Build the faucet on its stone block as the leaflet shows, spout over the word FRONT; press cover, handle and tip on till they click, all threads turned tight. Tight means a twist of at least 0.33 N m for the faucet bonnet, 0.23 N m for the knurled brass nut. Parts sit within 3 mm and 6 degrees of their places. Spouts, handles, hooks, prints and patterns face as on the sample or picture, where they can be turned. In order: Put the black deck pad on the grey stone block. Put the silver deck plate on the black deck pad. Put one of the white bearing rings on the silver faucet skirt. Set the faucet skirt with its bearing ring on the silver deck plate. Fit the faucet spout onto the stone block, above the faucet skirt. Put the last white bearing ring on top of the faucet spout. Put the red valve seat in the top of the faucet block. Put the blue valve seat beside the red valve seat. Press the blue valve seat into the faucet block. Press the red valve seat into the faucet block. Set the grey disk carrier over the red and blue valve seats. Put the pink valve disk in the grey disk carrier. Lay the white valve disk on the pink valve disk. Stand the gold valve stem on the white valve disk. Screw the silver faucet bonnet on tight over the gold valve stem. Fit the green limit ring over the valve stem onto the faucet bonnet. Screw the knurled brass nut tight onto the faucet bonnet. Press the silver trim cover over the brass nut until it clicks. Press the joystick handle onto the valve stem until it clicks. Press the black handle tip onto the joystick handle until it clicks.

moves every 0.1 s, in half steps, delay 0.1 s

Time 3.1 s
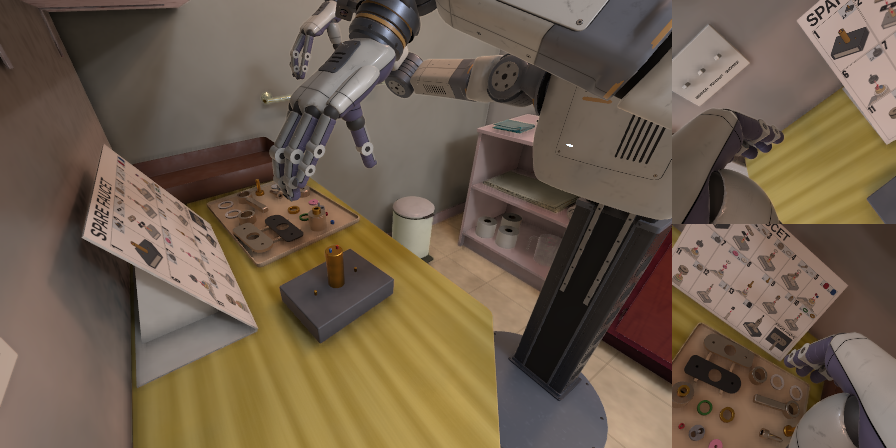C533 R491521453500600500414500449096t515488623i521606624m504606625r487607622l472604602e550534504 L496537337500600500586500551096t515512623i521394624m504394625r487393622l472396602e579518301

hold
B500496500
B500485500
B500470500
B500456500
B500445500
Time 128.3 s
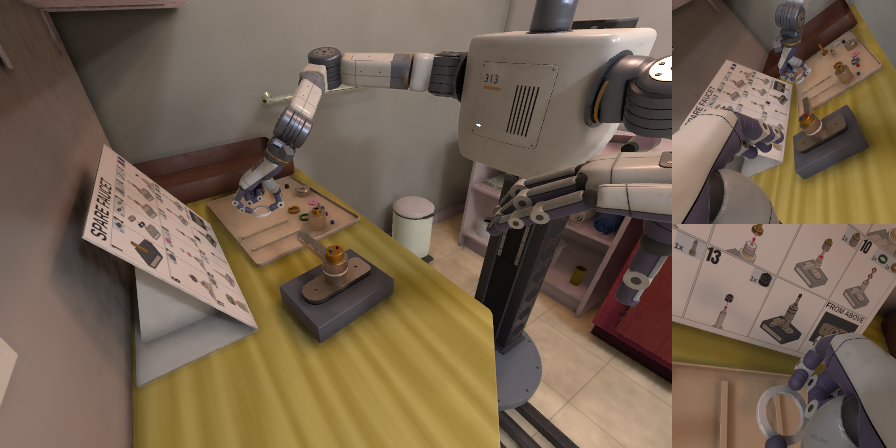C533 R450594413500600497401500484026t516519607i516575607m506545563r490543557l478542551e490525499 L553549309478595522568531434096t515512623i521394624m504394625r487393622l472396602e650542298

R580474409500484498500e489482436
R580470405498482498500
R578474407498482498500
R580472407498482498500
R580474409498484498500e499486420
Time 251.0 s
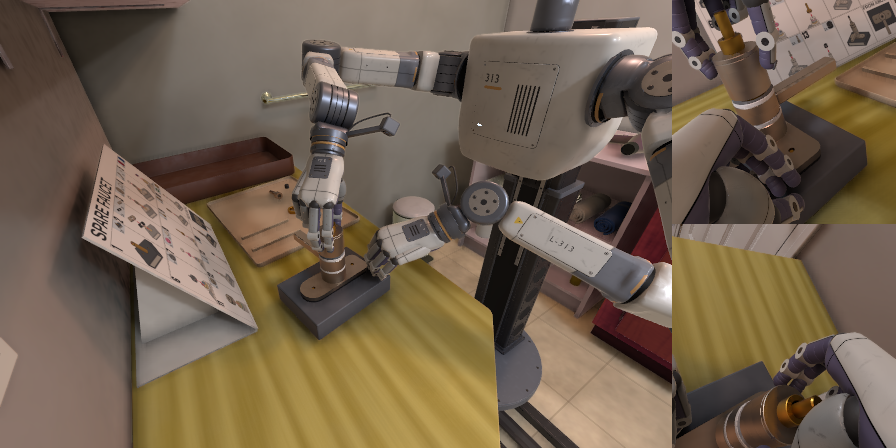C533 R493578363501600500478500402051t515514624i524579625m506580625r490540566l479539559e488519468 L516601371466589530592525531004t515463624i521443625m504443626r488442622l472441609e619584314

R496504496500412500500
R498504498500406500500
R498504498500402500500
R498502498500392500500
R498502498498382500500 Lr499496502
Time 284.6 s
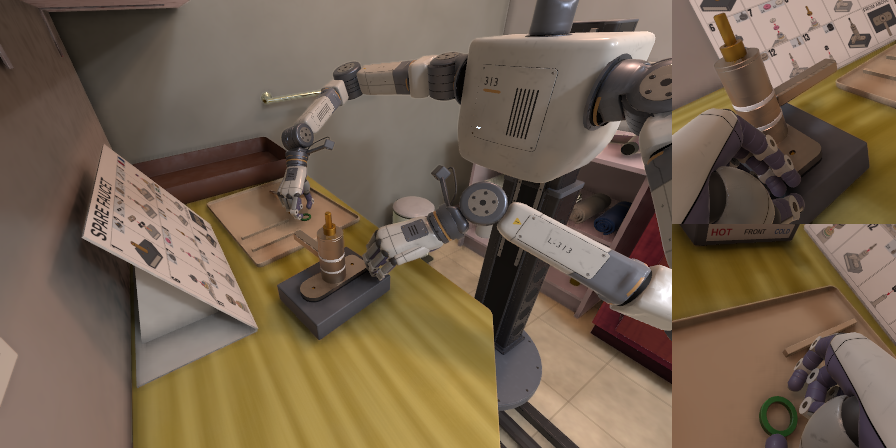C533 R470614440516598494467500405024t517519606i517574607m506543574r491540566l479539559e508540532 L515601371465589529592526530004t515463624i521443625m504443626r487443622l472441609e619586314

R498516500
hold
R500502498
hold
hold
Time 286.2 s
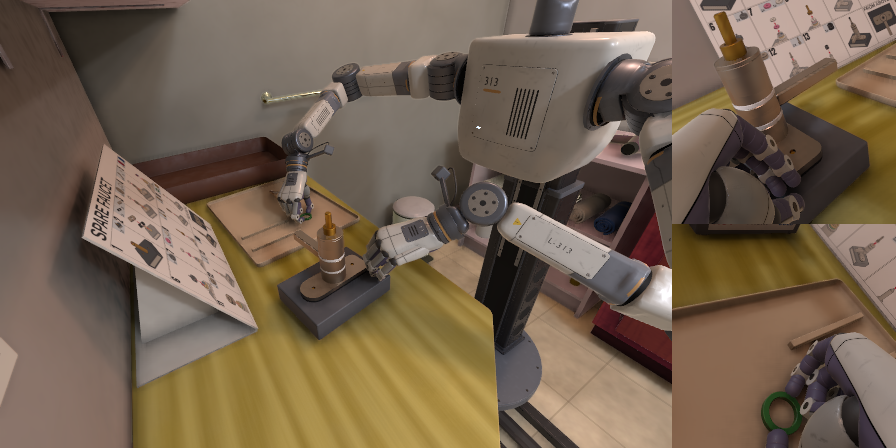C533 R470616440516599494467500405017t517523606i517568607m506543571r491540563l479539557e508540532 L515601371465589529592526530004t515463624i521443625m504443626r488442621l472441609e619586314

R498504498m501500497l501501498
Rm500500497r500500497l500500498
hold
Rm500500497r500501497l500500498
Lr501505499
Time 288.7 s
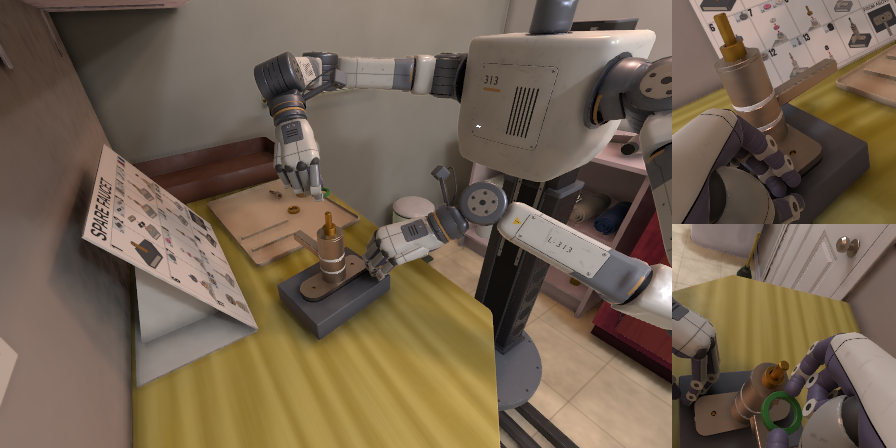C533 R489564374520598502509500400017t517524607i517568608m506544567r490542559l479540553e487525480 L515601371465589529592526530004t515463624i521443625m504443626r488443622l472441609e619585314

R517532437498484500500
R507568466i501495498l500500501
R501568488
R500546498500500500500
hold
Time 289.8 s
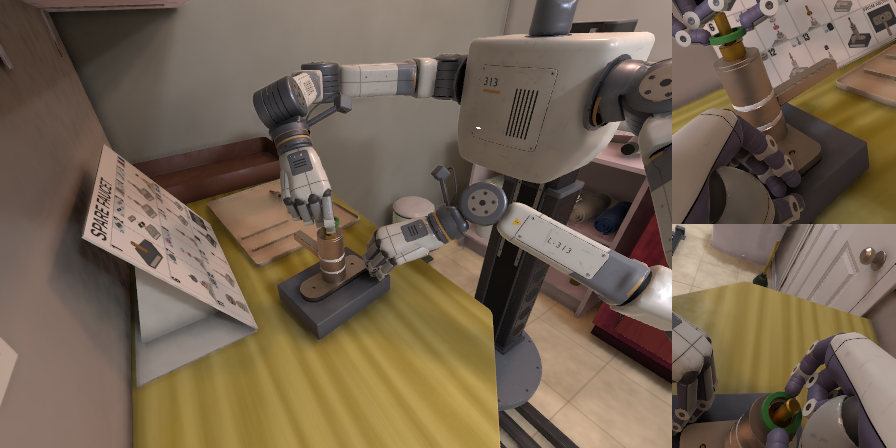C533 R492573363519598504518500402017t517524607i517568608m506544567r490542559l479540554e488530465 L515601371465589529592526530004t515463624i521443625m504443626r487443621l472441609e618586314

R498504496
R498506498
R498510500
R498512500
R500512500
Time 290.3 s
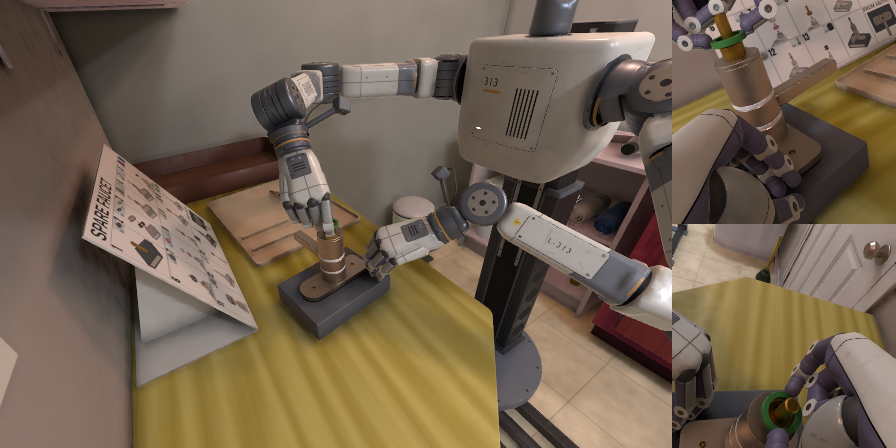C533 R492574363519598506518503402017t517524607i517568608m506544567r490542559l479540554e488530464 L515601371465589529592526530004t515463624i521443625m504443626r487442621l472441609e618586314

R500512498
R500512498
R498512498
R498510500
R500508500
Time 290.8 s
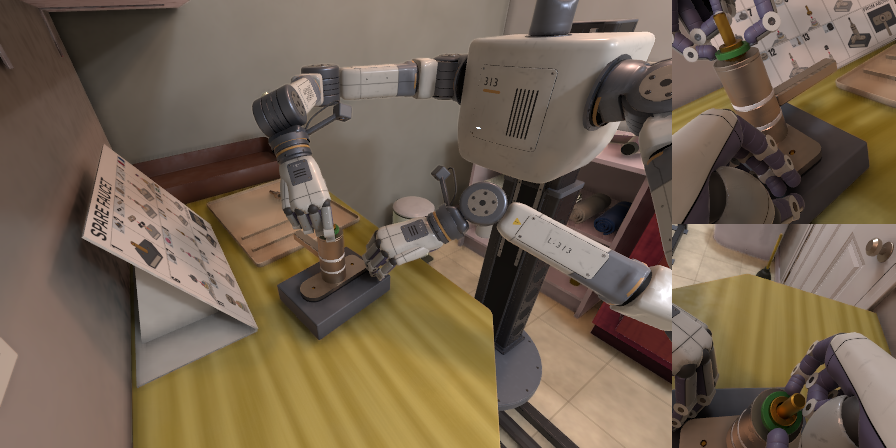C533 R492577363519598506518503402017t517524607i517568608m506544567r490542559l479540554e488531464 L515601371465589529592526530004t515463624i521443625m504443626r487442621l472441609e618586314

hold
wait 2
Rt500501499i500498499
Rt501500500i500499500
R498500498t500498500i500502500
Rt499495500i500504500
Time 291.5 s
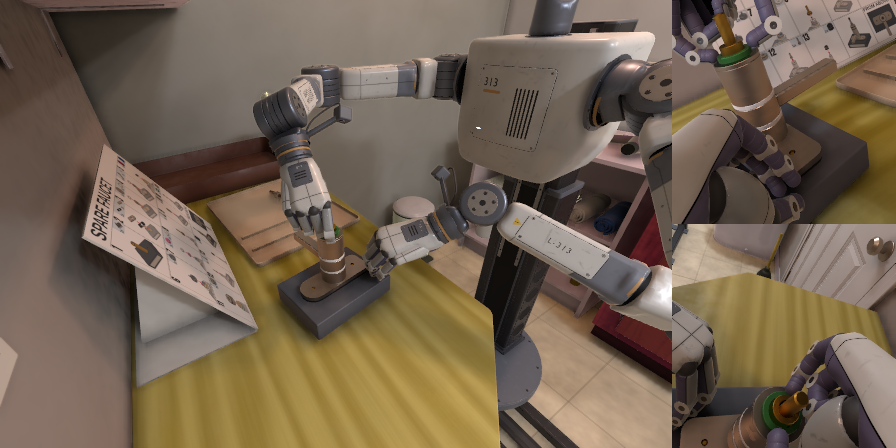C533 R492578363519598506518503402018t517524607i517568608m506544567r490542559l479540554e488532464 L515601371465589529592526530004t515463624i521443625m504443626r487442621l472441609e618586314

Rt499495500i500505500
Rt499497500i499504500m500500502r500499502l500500501
Rm500499505r500499504l500499503 Lr501504500
Rt500501499m500499505r500499505l500499504
Rm500500505r500499504l500499504
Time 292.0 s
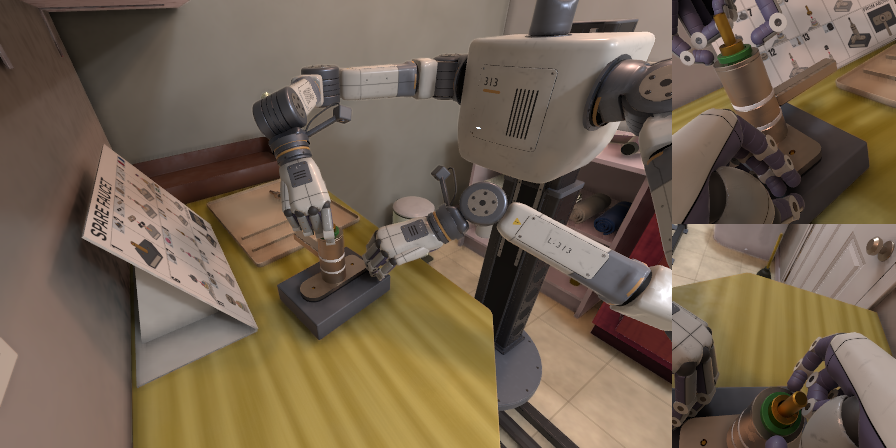C533 R492578363519598506518503402025t516519607i516574608m506544569r490541561l478540555e488532464 L515601371465589529592526530004t515463624i521443625m504443626r488443622l472441609e619586314

Rm500500503l500500502 Lr500504499
R500486500r500500502l501500501
R500460500l501500501e502470502
R495436512500502502500e501460514 Le504502502
R485426535500506504500e497460536 Lr499503499
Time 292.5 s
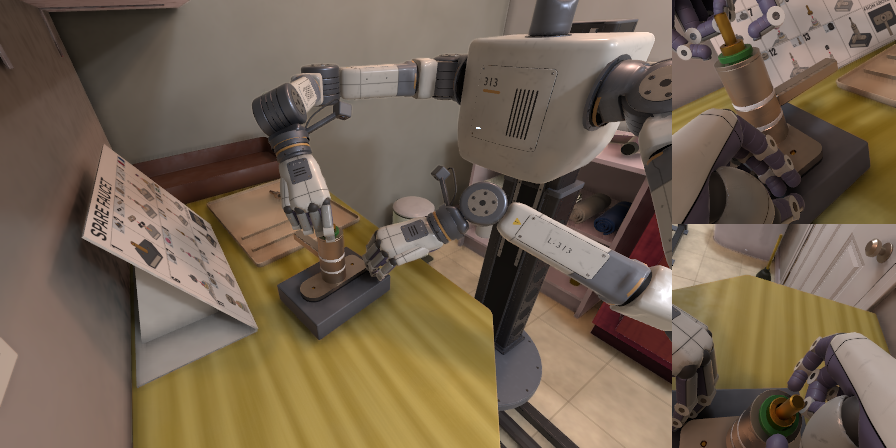C533 R492573363519598506518502402024t516520606i516574608m506543574r490541566l479539559e488528464 L515601371465589529592526530004t515463624i521443625m504443626r488443621l472441609e618586314

R475446565498510504500e495472568
R468488591498510506500e496492594
R464526606498510506500e501510612
R461540610500510506500e507516614
R468536587500510504500
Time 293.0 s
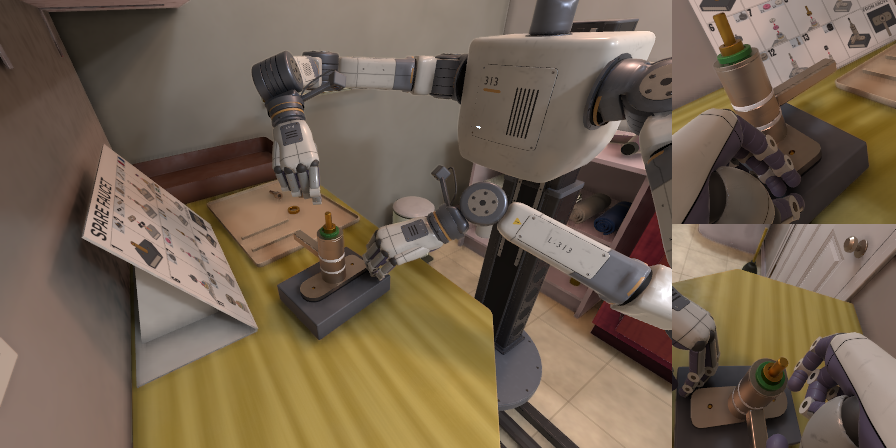C533 R487567379515599504511502401024t516520606i516574608m506543574r490541566l479539559e488525481 L515601371465589529592526530004t515463624i521443625m504443626r487442621l472441609e619586314

R484522549
hold
hold
Lr501504500
hold
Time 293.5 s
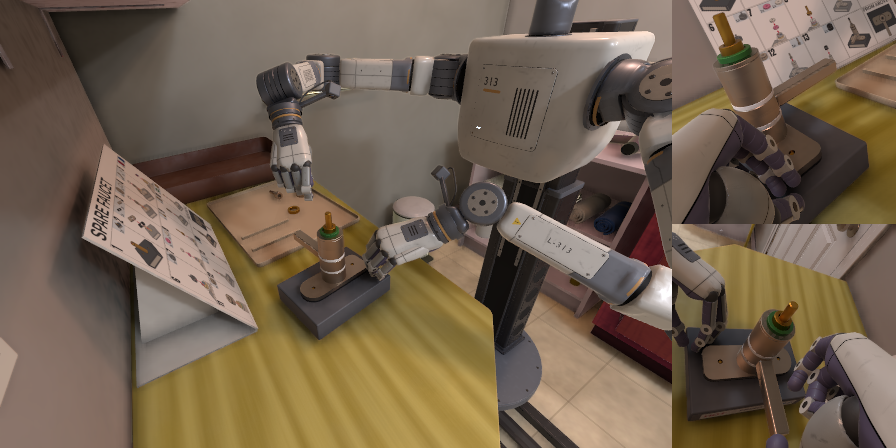C533 R483571390514599503506502400024t516520606i516574608m506543574r490541566l479539559e489527492 L515601371465589530592526530004t515463624i521443625m504443626r487442621l472441609e619586314

hold
R498500498t500499501i500501501m500500501
Rt501495509i500508510m499501512 Lr500504499
Rt503485516i501519516m498514535
Rt499475515i505526513m499537546
Rt499475507i507520505m501557535
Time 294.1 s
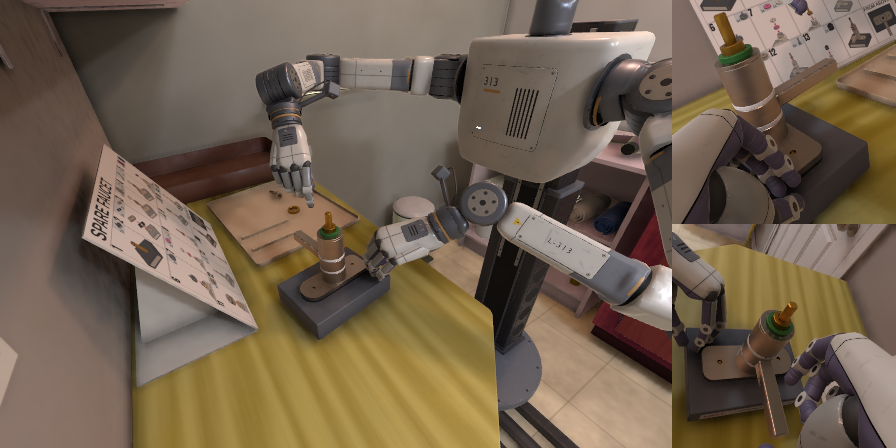C533 R482571390514599503507502400046t518509619i516590623m505549601r490541566l479539559e489527492 L515601371465589529592526530004t515463624i521443625m504443626r488443622l472441609e619586314

Rt498485501m502546515
Rt499494499i503503499m501528502
Rt499497500
Ri501501500
Rm500501500
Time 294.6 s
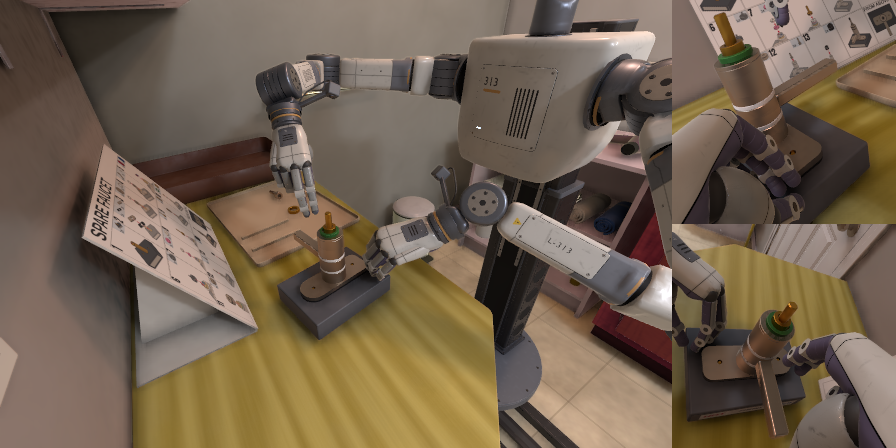C533 R482571390514599503507502400096t515488623i523605624m506606625r490541566l479539559e489527492 L515601371465589529592526530004t515463624i521443625m504443626r488443622l472441609e619586314

hold
R495508512t500512501i500485501m500488500 Lr500503499
R487520535500504502500i500488501
R477534565498508504500t500514501i500488500m500489500
R468546589498510506500t500512500i500489500m500488500
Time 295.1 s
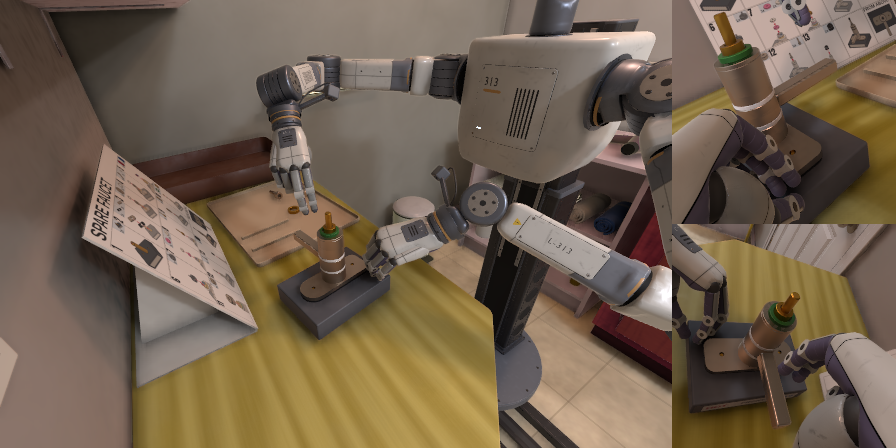C533 R481573394513599503505502400081t515499624i524593625m506596625r490541566l479539559e489528494 L515601371465589530592526530004t515463624i521443625m504443626r488443621l472441609e619586314

R464554604498510506500t500513500i500488500m500488500
R462556606500510506500t500512500i500489500m500488500e534520593
R462556606500512506500t500505500i500499500m500492500e540514586
R462558606500512506500t500504500i500498500m500498500r500500499e543512580
R462558608500512506500i500495500m500496500r499500500
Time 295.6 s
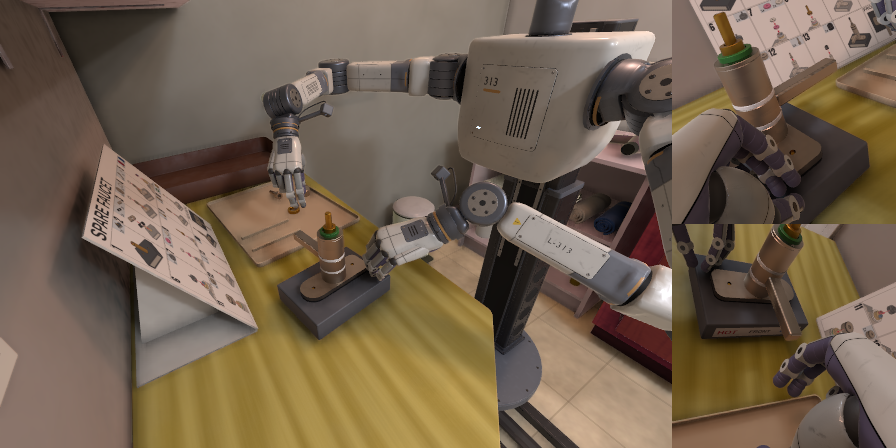C533 R472587421507600501495501400051t515514624i524581626m506580626r490541566l479539559e499534519 L515601371465589529592526530004t515463624i521443625m504443626r488442621l472441609e619586314

R462556606500510508500t500503500i500495500m500496500
R462558606500512508500t500501500i500499500m500498500
R464558606500512508500t500506499i500498499m500497499r500500499l500500499
R468556589500510506500t500501500i500498500m500498500r501500500l500499500
R477552565500508504500t500505499i500496499m500496499r500500499l500500499
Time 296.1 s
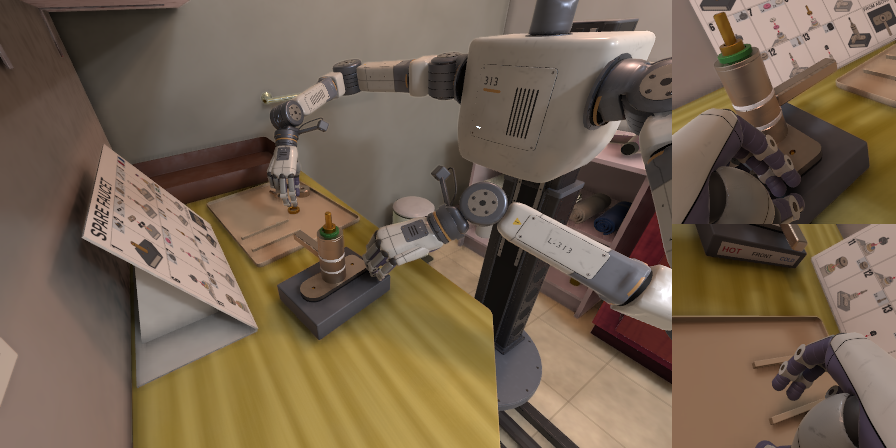C533 R463601445501600500486500401041t515519624i524575625m506575625r490540565l479539559e510537534 L515601371465589529592526530004t515463624i521443625m504443626r488442621l472441609e619586314

R486540539t500499500i500500501m501500500r500500501l500500501
R493522516i500501500
Lr499504499
hold
hold
R500514498500500502500
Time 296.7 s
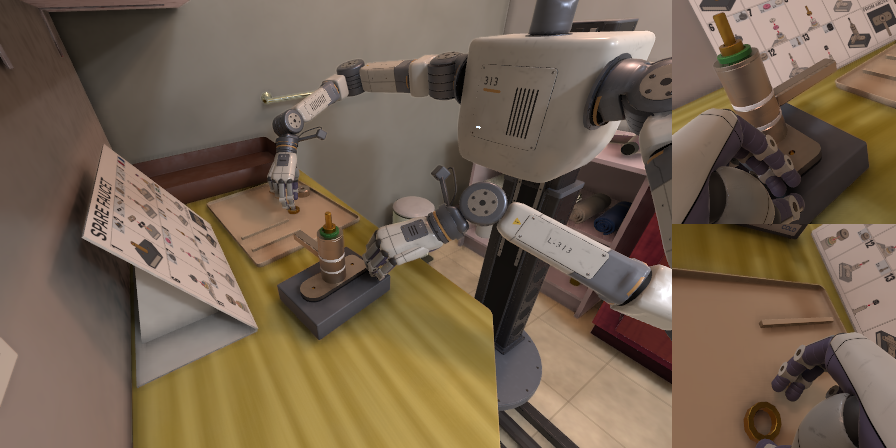C533 R461606450501600500484500401041t515519624i524575625m507575625r490540566l478539560e511537536 L515601371465589530592526530004t515463624i521443625m504443626r487442621l472441609e619586314

R500528496
R500532498 Lr501504499
R500524498
R500512498 Lr501504500
hold
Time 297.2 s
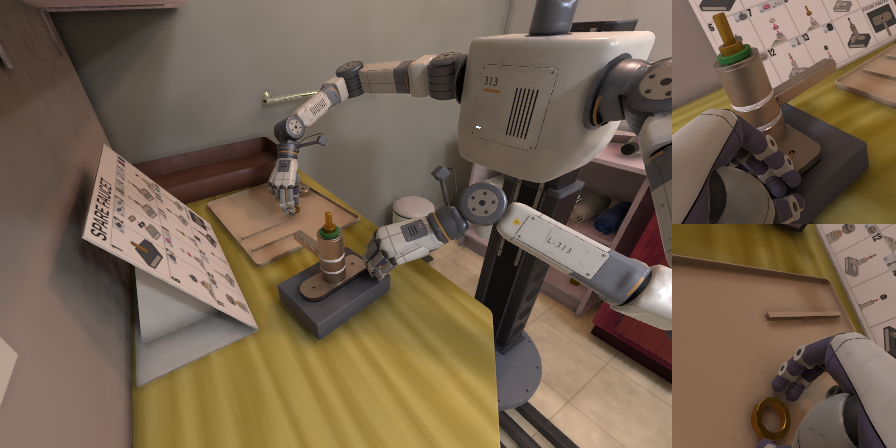C533 R461611450500600500484500401041t515519624i524575625m507575625r490540566l478539560e511538535 L515601371465589529592526530004t515463624i521443625m504443626r487443621l472441609e619586314

hold
hold
Rt500511500i500489500m500489500
hold
Rt500502500i500498500m499499500
Rt500503499m499501499r500500499l501500499
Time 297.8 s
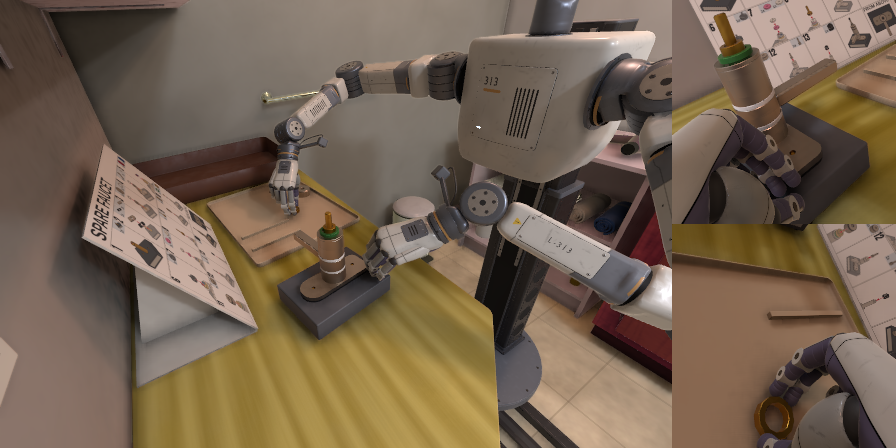C533 R461611450500600500484500401030t515523625i524568626m507568626r490540566l478539560e511539535 L515601371465589529592526530004t515463624i521443625m504443626r487443622l472441609e619586314

Rt501509498i499500499m499499498r500500497l501500497
Rt501512497i499496499m500495498 Lr500503499
Ri499495499r500500497l501500497
Rt500511498i499492499m500492498r500500497l501500497
Rr500500497
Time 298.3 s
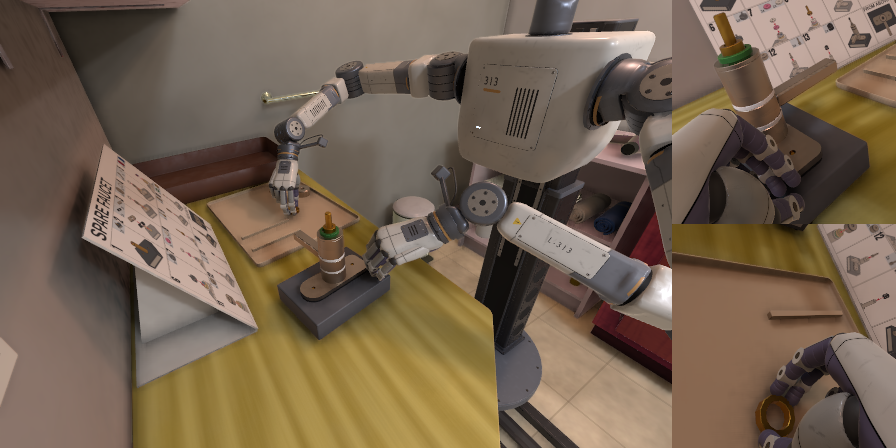C533 R461611450500600500484500401029t516526624i523570625m506570625r490540563l479539556e511539535 L515601371465589529592526530004t515463624i521443625m504443626r487443622l472441609e619586314

Rm500492498r500500497l500500498
Rt500513497r500500497l500500498
R500502500l500500498
R500506500
R500510500r500501498l500501499
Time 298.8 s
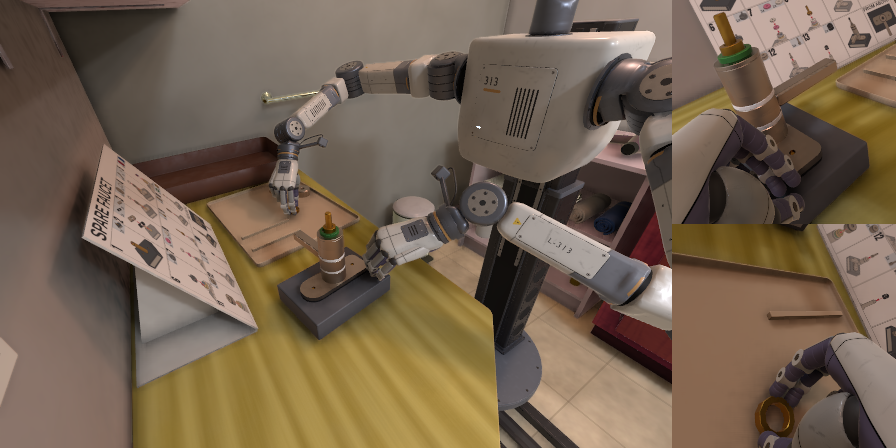C533 R461611450500600500484500401028t515525624i523568625m506569625r490540558l479539553e511539535 L515601371465589529592526530004t515463624i521443625m504443626r487443622l472441609e619586314

hold
R500504500
R500480496500498500500t500513497r499501499l500501499
R503454488500494500500 Lr500504499
R514432455500482500500e485486487
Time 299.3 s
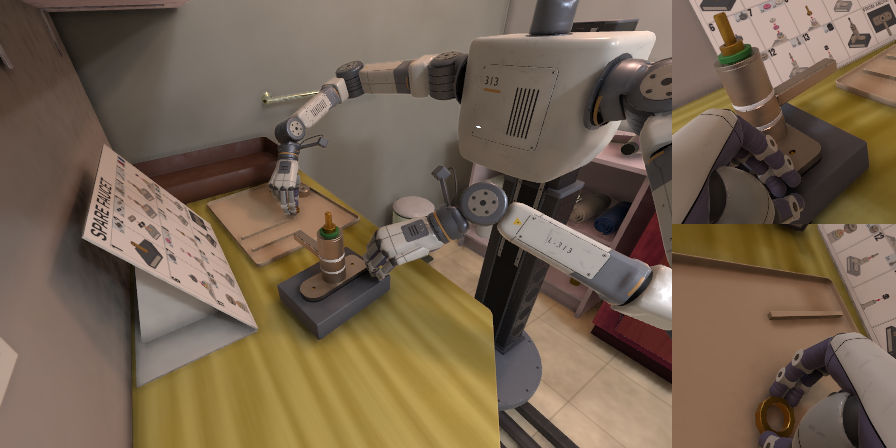C533 R461611450500600500484500401028t515525624i523568625m506569625r490541557l479540552e511539535 L515601371465589529592526530004t515463624i521443625m504443626r487442622l472441609e619586314

R527428425502468500500r500502499l500501499e464484461
R534432401502460500500
R536438396502460500500 Lr501504499
R538440394500460500500
R538440396500460498500
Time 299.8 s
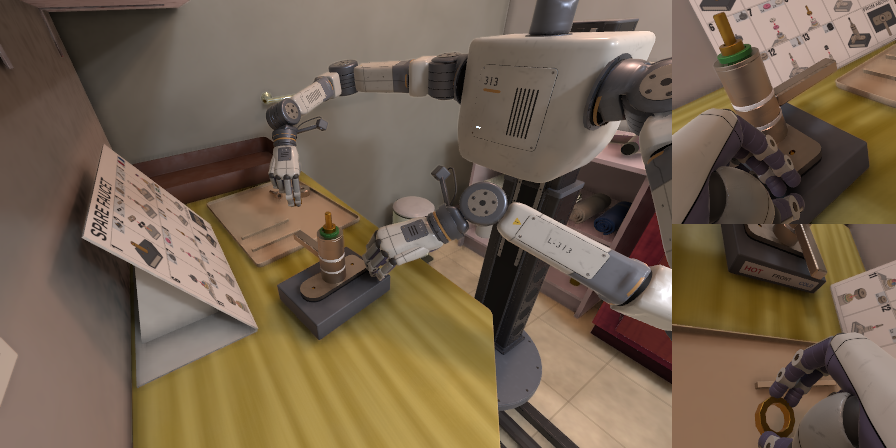C533 R468593431499600501511501401028t515525624i523568625m506569625r490543556l478542551e501536523 L515601371465589529592526530004t515463624i521443625m504443626r488443621l472441609e619586314

R538440394500460498500e450482412
R536440394500460500500 Lr500504499
R538440394500460500500
R538440394500458500500
R538442394500460500500
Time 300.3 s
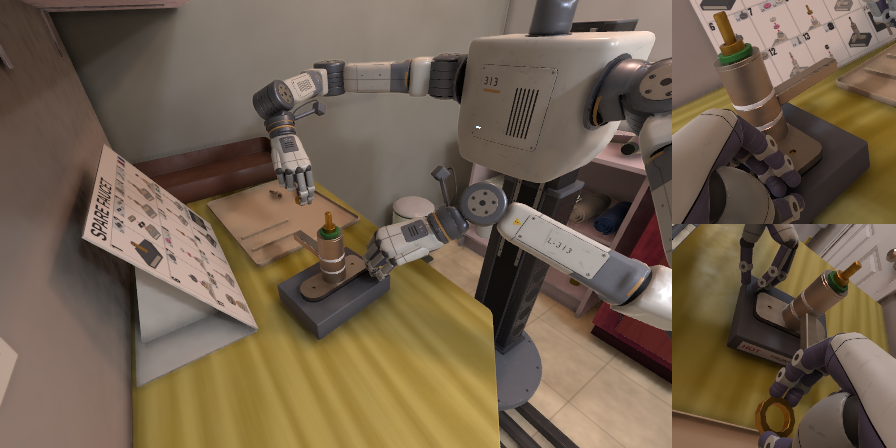C533 R476580408499600501540501408028t515525624i523568625m506569625r490543556l478542551e492532505 L515601371465589529592526530004t515463624i521443625m504443626r488443621l472441609e619586314

R538442394500460500500e479472381 Lr499504500
R538440396500460500500
R538440394500460500500
R538440392500460500500
R538448394500460502500e516470363
